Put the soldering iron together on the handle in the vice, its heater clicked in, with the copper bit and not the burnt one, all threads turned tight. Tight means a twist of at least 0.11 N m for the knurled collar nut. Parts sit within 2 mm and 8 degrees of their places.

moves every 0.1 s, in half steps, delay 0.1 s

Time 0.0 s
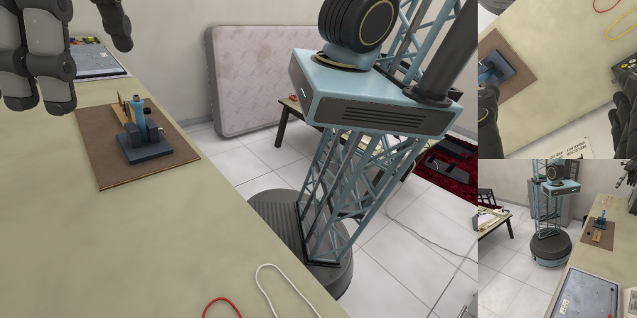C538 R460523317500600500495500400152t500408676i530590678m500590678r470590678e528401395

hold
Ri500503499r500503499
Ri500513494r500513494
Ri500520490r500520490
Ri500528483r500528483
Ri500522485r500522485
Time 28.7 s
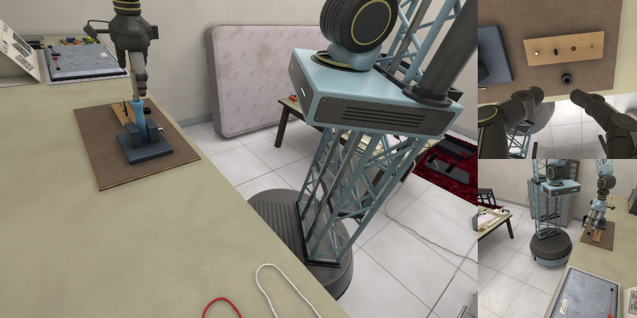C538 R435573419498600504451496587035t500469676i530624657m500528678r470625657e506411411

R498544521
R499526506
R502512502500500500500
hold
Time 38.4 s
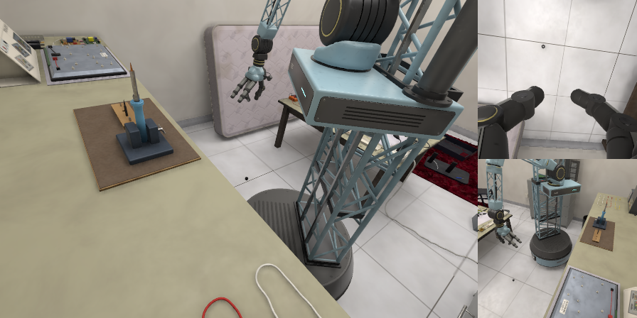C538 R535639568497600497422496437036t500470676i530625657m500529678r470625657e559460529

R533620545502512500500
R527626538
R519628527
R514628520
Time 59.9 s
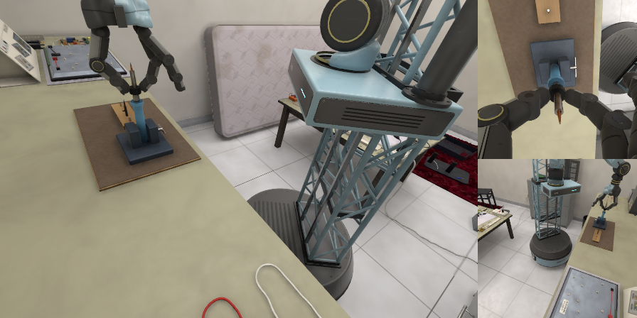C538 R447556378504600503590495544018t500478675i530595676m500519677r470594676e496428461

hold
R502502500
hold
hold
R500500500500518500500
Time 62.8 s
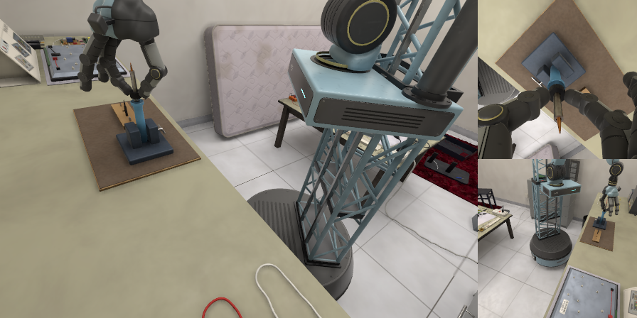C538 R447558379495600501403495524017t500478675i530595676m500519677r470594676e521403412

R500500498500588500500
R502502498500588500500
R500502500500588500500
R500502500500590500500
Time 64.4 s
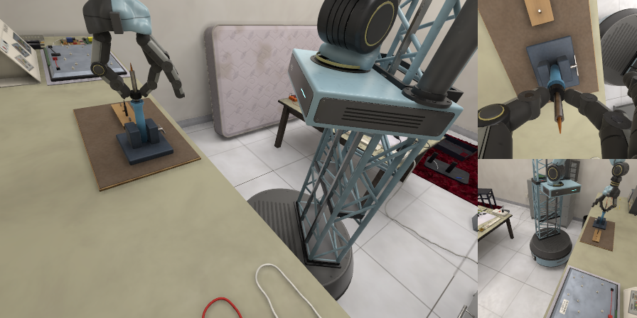C538 R447558378504600501596496527017t500478676i530595676m500518678r470594676e524405389

R500502500500522500500t500505498m500492497e514512444
R500500500500514500500t500502499m500497499e510508457
Rt500499500m500501500
R500500502
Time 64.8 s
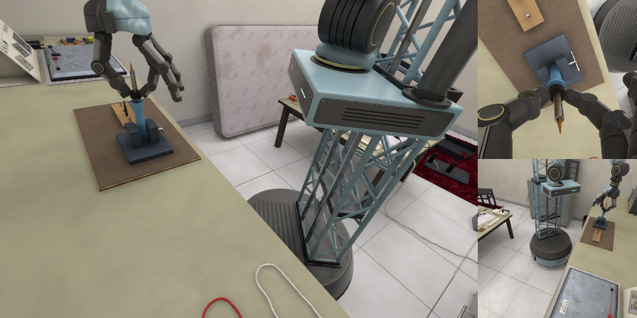C538 R447557378504600500599496511018t500478676i530595676m500519678r470594676e527407379

Rt500499500m500501500
Rt500499500
Rt500497500i500504498m500503500r500504498
Rt500493500i500511494m500507500r500511495
Rt500493500i500517491m500507500r500519490
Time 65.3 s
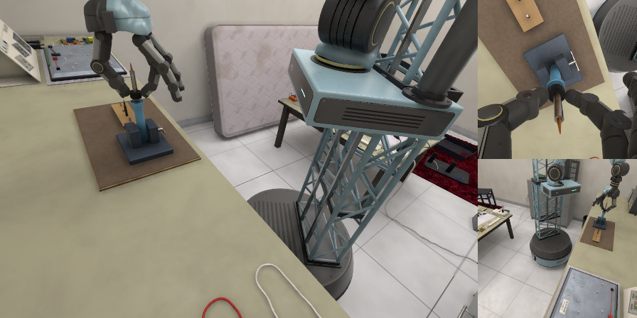C538 R447558378504600500599496511022t500475676i530595676m500521678r470595676e527407379

Rt500496500i500516490r500517490
R500498500500496500500i500515490r500515490e504502491
R500498500500480500500i500513490r500512491e507506482
R500500498500460500500i500509493r500509493
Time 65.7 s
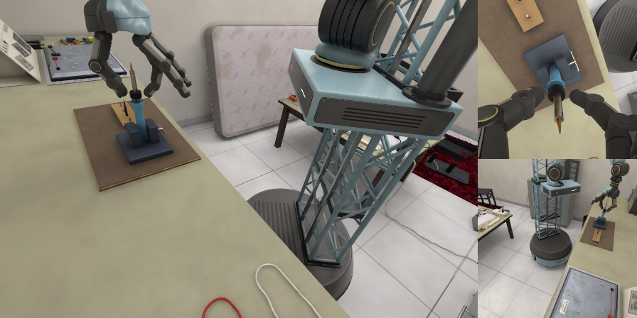C538 R447557378504600501599496512034t500470676i530614665m500527678r470614665e527407378

R500502500500436500500i500506495r500506495
R500500502500414500500
R502500502500404500500r500502498
R500500500500402502500
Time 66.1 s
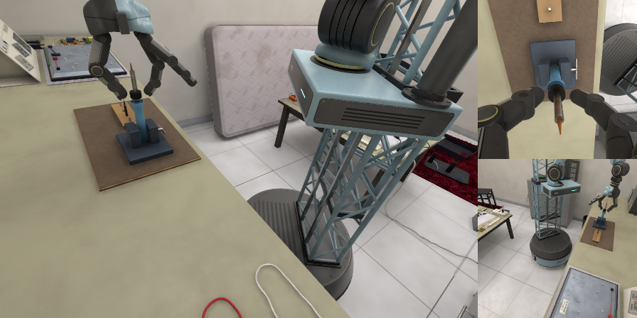C538 R447558378504600503583495555035t500470676i530624658m500528678r470623658e527407380

R500500500500404502500
R502500502500406500500
R500500502500406500500
R500500502500406500500
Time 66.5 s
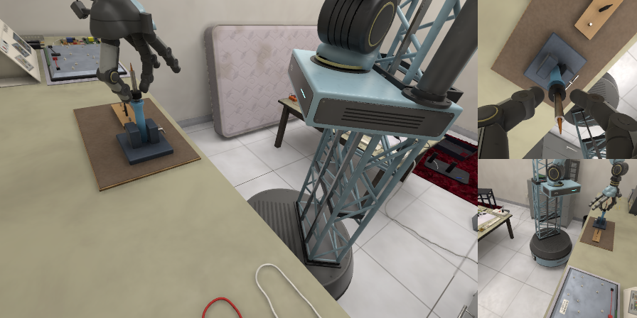C538 R447558378501600505526495597035t500470676i530624657m500528678r470624657e526405386

R500500500500406500500
R500498500500408500500
R500500500500410500500
R500500500500412500500
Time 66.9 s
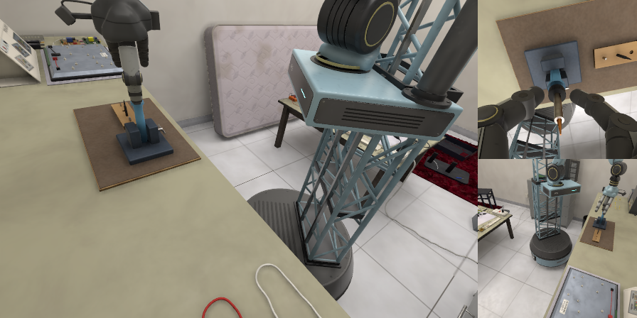C538 R447558378498600504456495590035t500470676i530624657m500528678r470624657e526404393

R500500502500412500500
R500500502500414500500
R500500502500414500500
R500500500500414500500
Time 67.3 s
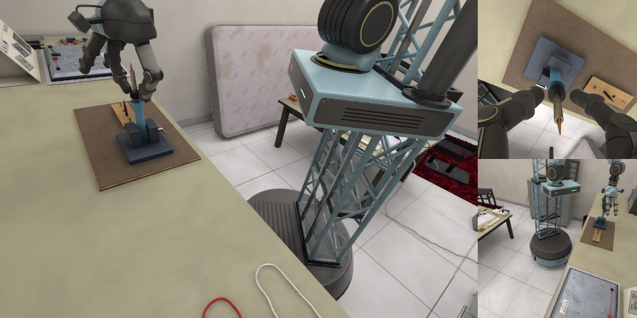C538 R447558379495600502410495543035t500470676i530624657m500528678r470624657e525403399

R500500500500414500500
R500500502500414498500
R500500500500414498500
R498500500498414500500
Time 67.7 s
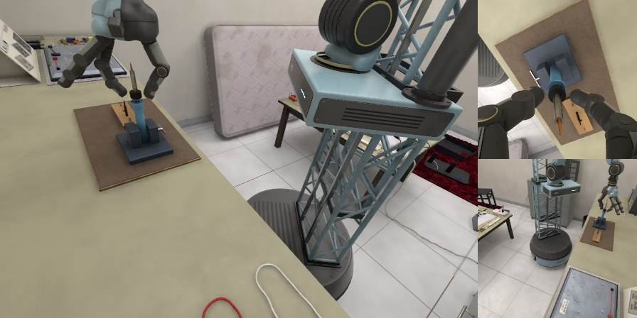C538 R447558378495600499402495479035t500470676i530624657m500528678r470624657e523403405

R498500500498412500500
R500500502500412500500
R500500500500412500500
R500500500500412500500
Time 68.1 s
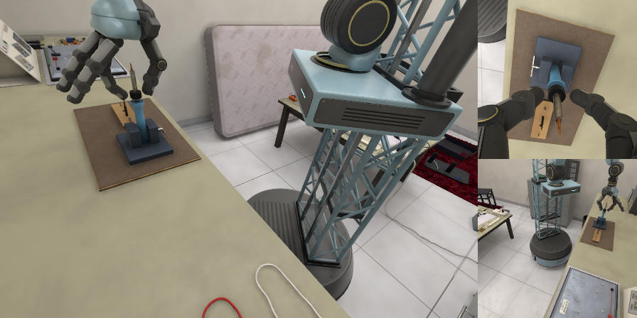C538 R447558379497600496436495423035t500470676i530624657m500528678r470624657e521403412

R498500500500410500500
R500500500500410500500
R500500500500410500500
R500502500500410500500
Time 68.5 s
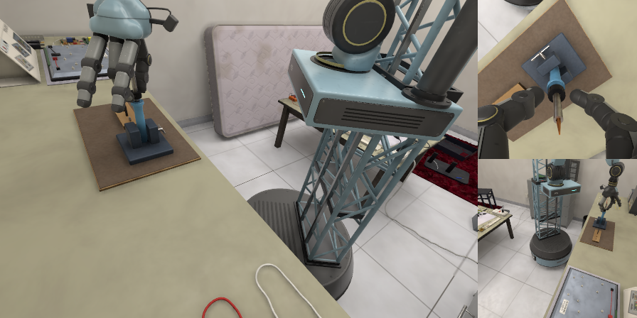C538 R447558378500600495498495400035t500470676i530624657m500528678r470624657e517405419

R500502500500408498500
R500500500500406500500
R500500500500404500500
R500500498500402500500
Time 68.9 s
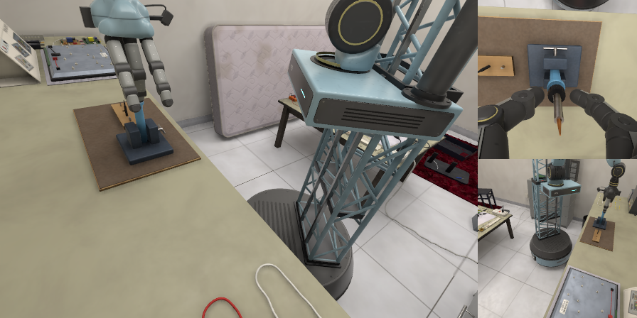C538 R447558378503600496563495423035t500470676i530624657m500528678r470624657e513407426

R500500500500400500500
R500500500500398500500
R502500500500400500500
R500502500500408500500
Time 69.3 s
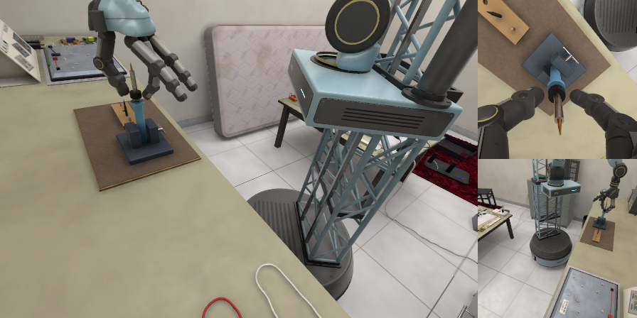C538 R447558378505600499599495488035t500470676i530624657m500528678r470624657e509411434

R500502500500428500500e482518534
R500500500500452500500
R500500500500476500500
hold
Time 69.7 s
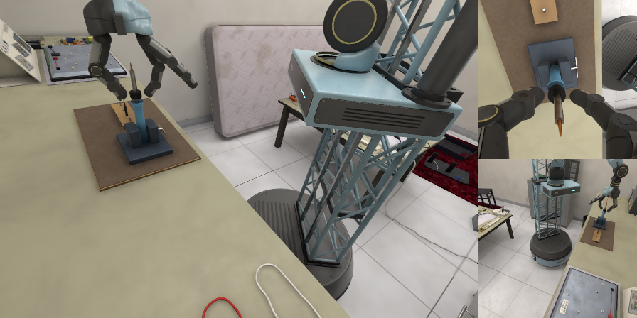C538 R447558378504600502591495542035t500470676i530624657m500528678r470624657e505414441

hold
hold
R500502502t500504500m500496500
R500504502t500505500m500495500
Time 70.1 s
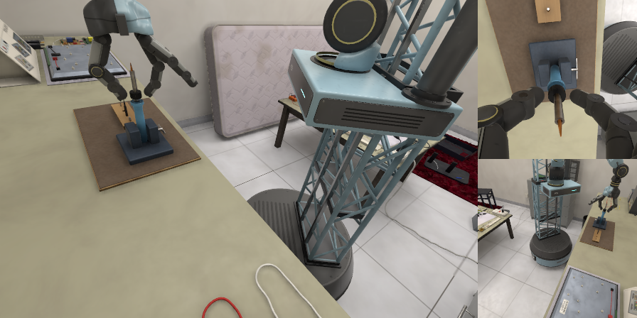C538 R447558378504600502589495544035t500470676i530624657m500528678r470624657e505414441

Rm500495500
Rt500505500m500495500
Rt500505500m500495500
Rt500505500m500495500
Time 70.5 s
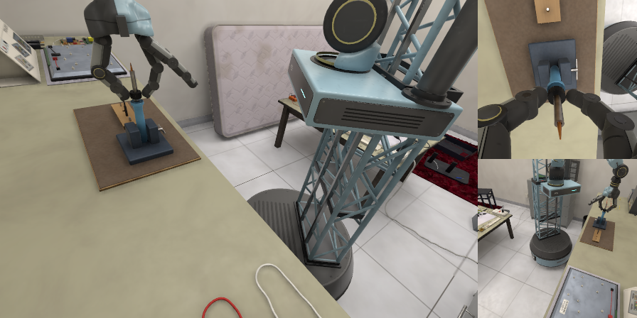C538 R447559379504600502590495544023t500475676i530624657m500522678r470624657e505415441

Rt500499500m500495500
R502500500500502500500t500502499m500496498r500499501
R502500500500518500500t500506498i500495504m500492497r500497503
R500500500500540500500t500509497i500493506m500489495r500494505
R500500500500566500500i500492506r500492506
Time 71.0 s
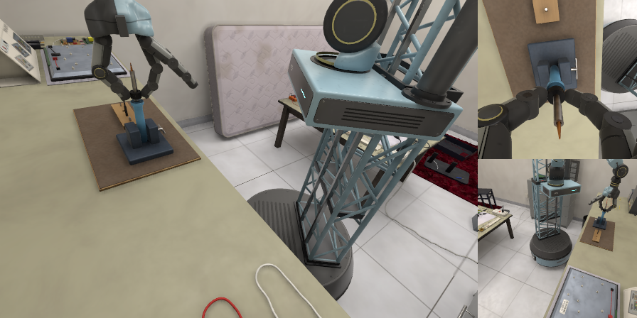C538 R447559379504600502592495539020t500476676i530623658m500519678r470623658e505414441

R500500500500586500500t500509497i500492506m500489496r500492506
R500500500500598500500i500492506r500492506
R500500500500602500500i500492505r500492505
R500500500500600500500i500492505r500492505
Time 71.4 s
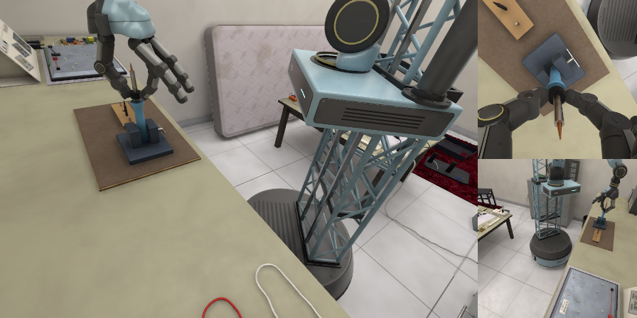C538 R447559378505600499598495480018t500477676i530614665m500519678r470614665e508411434

R500498500500598500500i500492505r500492505
R500498500500598500500i500492505r500493504
R500500500500596500500i500492505r500493504
R500500500500594500500i500491504r500493504
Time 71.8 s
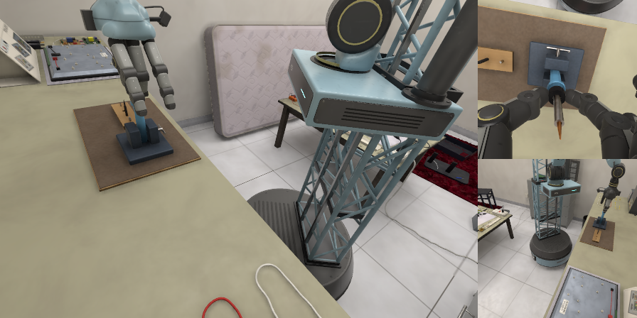C538 R447559378503600496558495418018t500477676i530604672m500519678r470605671e513407426

R500500500500594500500
R500500500500594500500t500507498i500496502r500494503
R500500500500592500500
R500500500500590500500
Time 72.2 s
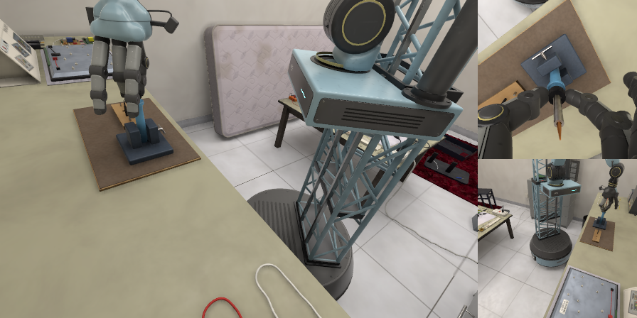C538 R447559378500600495490495401018t500477676i530595676m500519678r470598674e517405419

R500500500500590500500
R500498500500588500500
R500500500500586500500
R500500500500588500500
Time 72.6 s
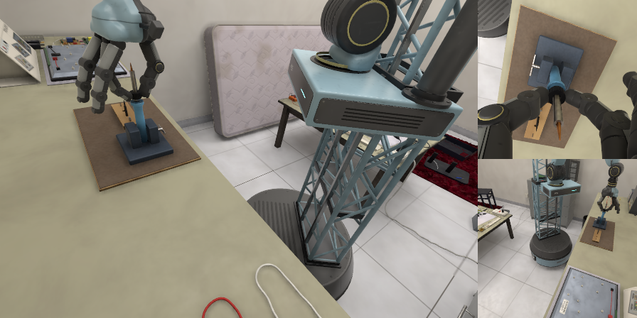C538 R447559378497600496430495429018t500477676i530595676m500519678r470595676e520403412

R500500500500588500500
R500500500500586500500
R500500500500586500500
R500500500500586500500
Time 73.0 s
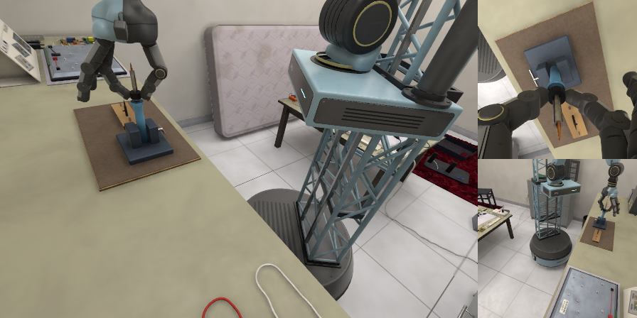C538 R447559378496600499401495487018t500477676i530595676m500519678r470595676e522403405

R500500500502586500500
R500500500502588500500
R500500500500588500500
R502500500500588502500
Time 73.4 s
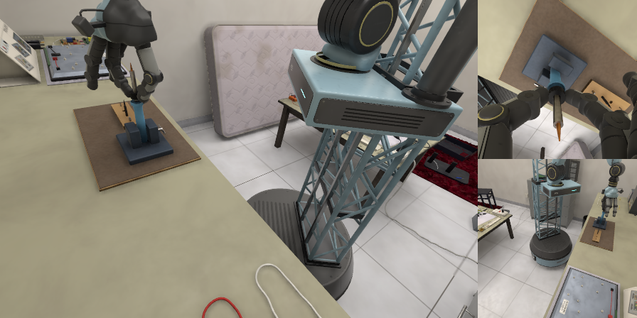C538 R447559378496600502414496550018t500477676i530595676m500519678r470595676e524403398

R500500502500588500500
R500500500500590500500
R500500500500592500500
R502500500500594500500
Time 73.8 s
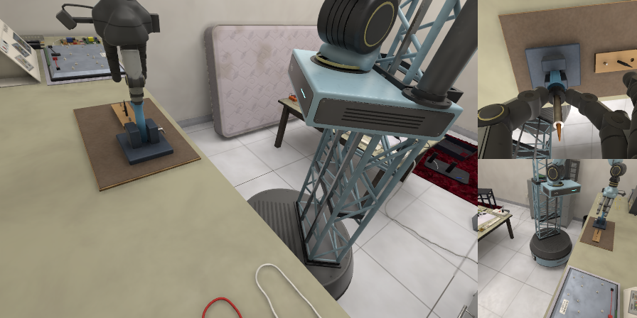C538 R447559378498600504464496593018t500477676i530595676m500519678r470595676e525404391

R500500500500596500500
R500500500500598500500
R500500500500598500500
R500500500500598500500
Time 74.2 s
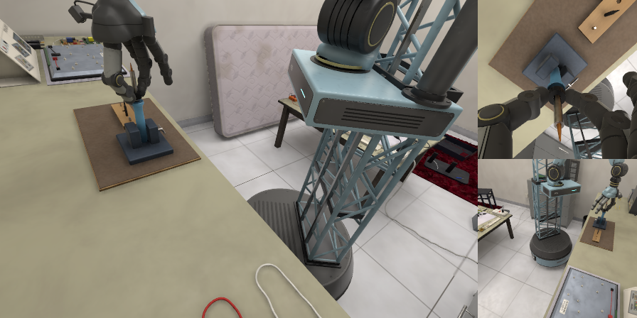C538 R447559378501600504535496594018t500477676i530595676m500519678r470595676e525406384

R500500500500598500500
R502500500500596500500
R500500500500588500500
R500502502500568498500e504510465
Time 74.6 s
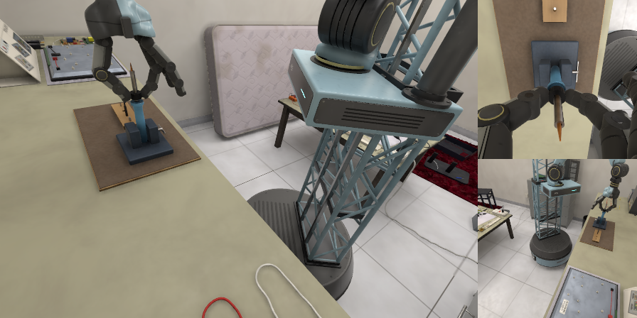C538 R447559378503600502589496546018t500477676i530595676m500519678r470595676e526408377

R500500502500544498500t500505498m500493498e507512460
R500498500502520500500t500501500m500499500
Rt500499500m500501500e507506482
R500498502500500500500
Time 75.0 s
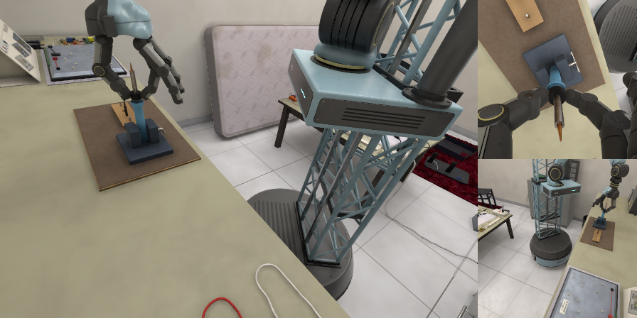C538 R447559378504600501599495511019t500477676i530595676m500519678r470595676e528410371

Rt500499500m500501500
Rt500499500
Rt500496500m500504500
Rt500493500i500513493m500507500r500513493
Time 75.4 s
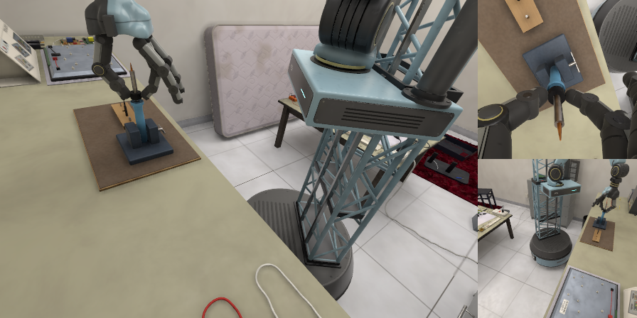C538 R447559378504600501599495511022t500475676i530595676m500521678r470595676e528410370

Rt500494500i500517491r500520489
Rt500497500i500520487
R500500500500498500500i500516489m500502500r500514490
R500500500500484500500i500513490r500511491
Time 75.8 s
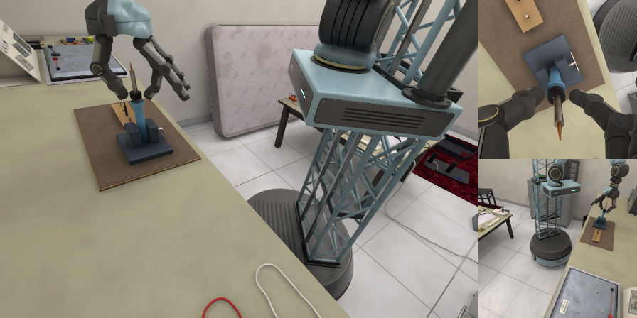C538 R447559378504600501599495511034t500470676i530611668m500527678r470612667e528410370

R500500500500466500500r500509493
R500500500500440500500i500504496
R500500502500418500500r500502498
R500500500500406500500
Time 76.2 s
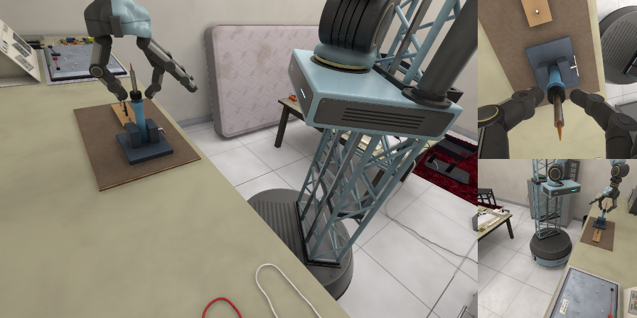C538 R447559378504600502593495536035t500470676i530623658m500528678r470624657e527409372

R500498500500402500500
R500498500500402500500r500501499
R502500500500402500500
R502500500500402500500
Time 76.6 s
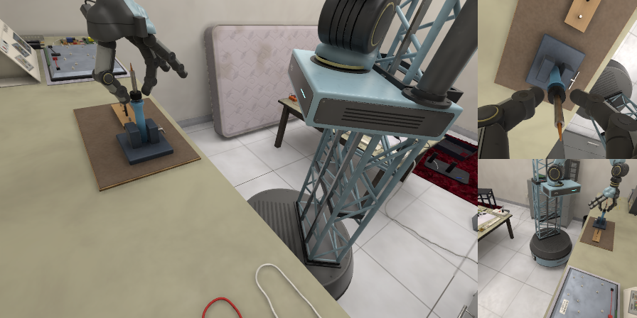C538 R447559378502600505545495589035t500470676i530624657m500528678r470624657e527407380

R500500502500404500500
R498498502500406500500
R500498500498408500500
R500498500500410500500
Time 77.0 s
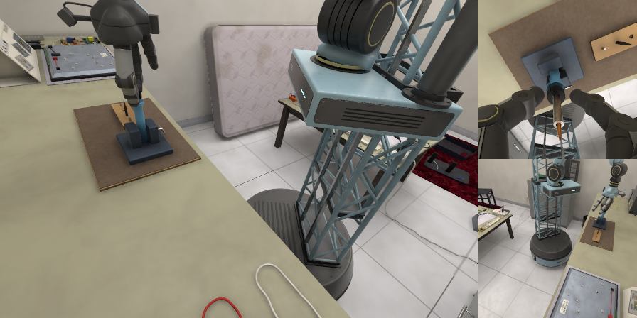C538 R447559379499600505474495596035t500470676i530624657m500528678r470625657e526405387

R500500500500412500500
R502500500500412500500
R500500502500412500500
R500498502500414500500
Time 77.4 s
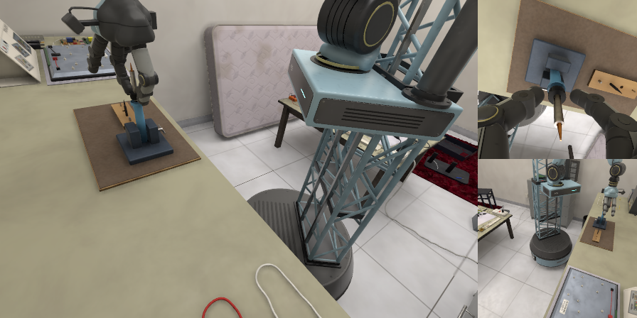C538 R447559378496600503419495559035t500470676i530624657m500528678r470625657e525403394

R500500500500414500500
R500500500500414500500
R500498500500414498500
R498498502500414498500
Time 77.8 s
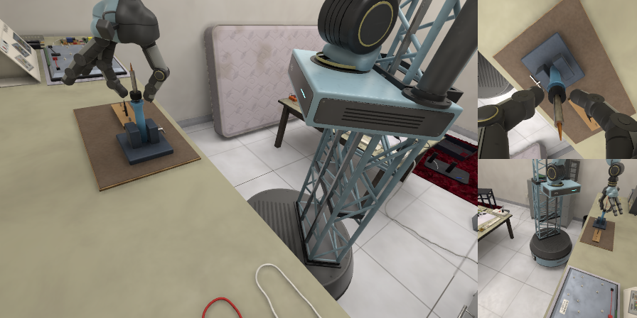C538 R447559378495600500400495497035t500470676i530624657m500528678r470625657e524403401

R498500500500414500500
R500500500500414500500
R502500500500414500500
R500500502500414498500
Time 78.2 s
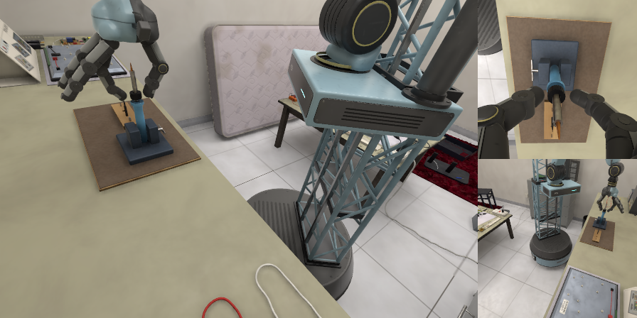C538 R447559378496600498423495437035t500470676i530624657m500528678r470625657e522403407

R500500502500414498500
R498500500500412500500
R500500500500412500500
R500500500500410500500
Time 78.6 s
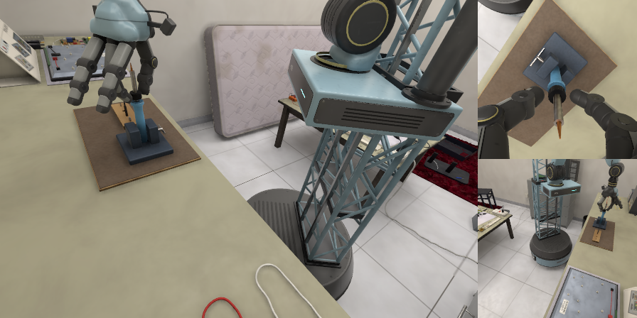C538 R447559378499600496478496403035t500470676i530624657m500528678r470625657e519404414

R500500500500408498500
R500500500500408498500
R500500500500406500500
R500500500500404500500
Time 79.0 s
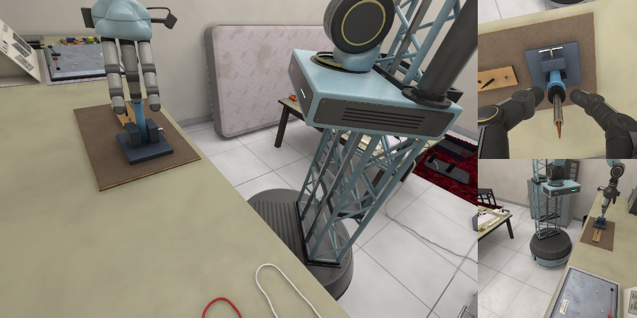C538 R447559378502600496545496411035t500470676i530624657m500528678r470625657e515406421

R500500502500402500500
R498500500500400500500
R500500500500400500500
R502500500500402500500e483512528
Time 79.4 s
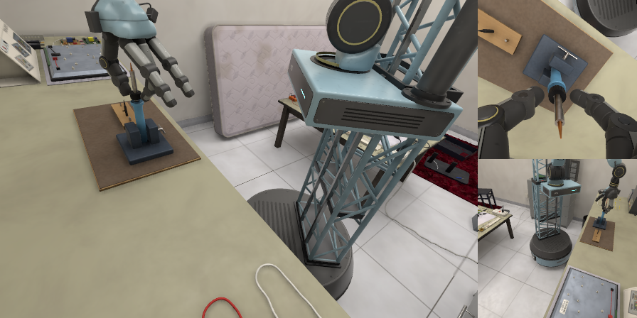C538 R447559379504600499594496465035t500470676i530624657m500528678r470625657e511409428

R500500500500406500500
R500500500500424500500
R500500500500446500500
R502500500500470500500
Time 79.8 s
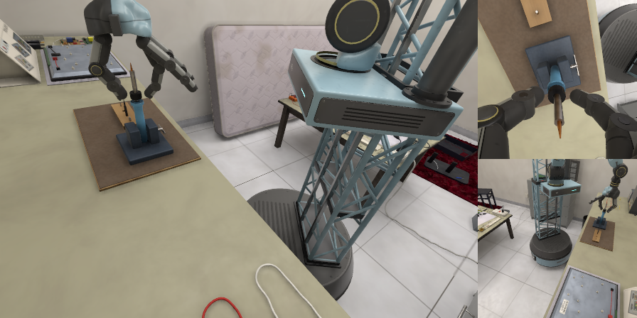C538 R447559378504600502595496532035t500470676i530624657m500528678r470625657e508411435

hold
hold
R500502500t500502500m500498500
R500504500t500506500m500495500
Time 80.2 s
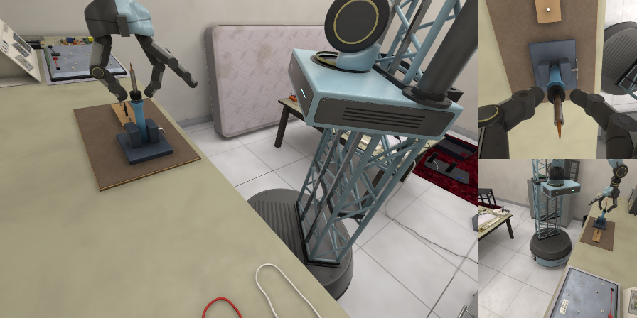C538 R447559378504600502589496545035t500470676i530624657m500528678r470625657e507412436

Rm500495500
Rt500506500m500495500
Rt500506500m500495500
Rt500506500m500495500
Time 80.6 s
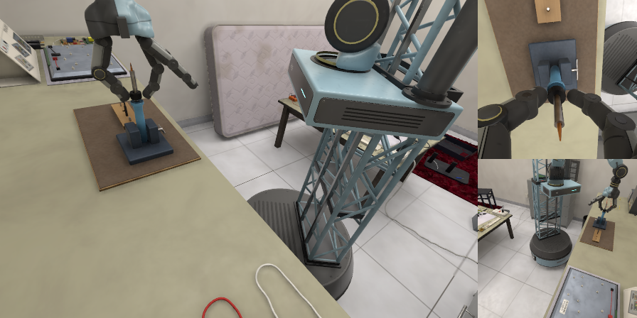C538 R447559378504600502590496544025t500475676i530624657m500523678r470625657e506412436

Rt500500499m500495500
R500500502500502500500t500504499m500496499
R500500502500518500500t500508497i500496504m500489496r500496504
R500500500500540500500t500514495i500493506m500483493r500493506
